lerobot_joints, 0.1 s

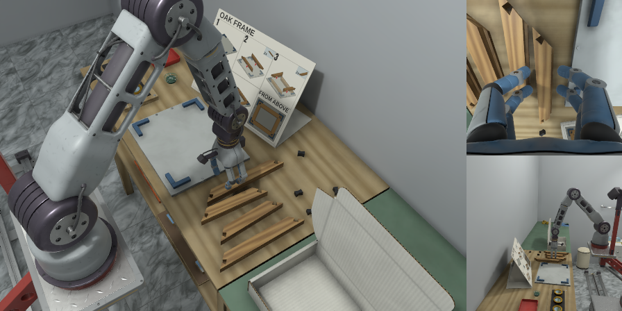R joints -12 40 123 1 17 -81, 667 91 891, -1 0 -100, -3 100 0, 42, tips 18 -29 147, 18 29 147, -18 29 147, -18 -29 147. Torso joints 511. Base. Camera 276 -562 1884, 34 55 -76, 85 -52 1
{"j1.pos": -11.6, "j2.pos": 40.0, "j3.pos": 122.8, "j4.pos": 0.7, "j5.pos": 17.4, "j6.pos": -80.7, "grip.pos": 33, "thumb_x.pos": 18.4, "thumb_y.pos": -29.2, "thumb_z.pos": 147.1, "index_x.pos": 18.4, "index_y.pos": 29.0, "index_z.pos": 146.6, "middle_x.pos": -18.4, "middle_y.pos": 29.0, "middle_z.pos": 146.6, "ring_x.pos": -18.4, "ring_y.pos": -29.1, "ring_z.pos": 146.7, "t1.pos": 510.5, "forward.pos": 0.0, "left.pos": 0.0, "turn_left.pos": 0.0}

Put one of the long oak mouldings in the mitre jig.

{"j1.pos": -11.2, "j2.pos": 40.4, "j3.pos": 121.9, "j4.pos": 0.7, "j5.pos": 18.0, "j6.pos": -80.5, "grip.pos": 34, "thumb_x.pos": 18.4, "thumb_y.pos": -29.2, "thumb_z.pos": 147.2, "index_x.pos": 18.4, "index_y.pos": 29.6, "index_z.pos": 146.7, "middle_x.pos": -18.4, "middle_y.pos": 29.6, "middle_z.pos": 146.7, "ring_x.pos": -18.4, "ring_y.pos": -29.7, "ring_z.pos": 146.8, "t1.pos": 510.6, "forward.pos": 0.0, "left.pos": 0.1, "turn_left.pos": 0.0}
